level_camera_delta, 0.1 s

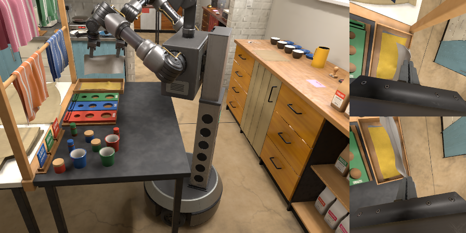R -328 515 1534, -25 95 21, -16 -25 95, 2. L -482 514 1502, -24 95 21, -15 -25 96, 2. Base. Camera 722, 3 52 85, 100 -5 0

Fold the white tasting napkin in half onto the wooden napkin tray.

R501500500500500500501 L500499499500500500501 B507500468
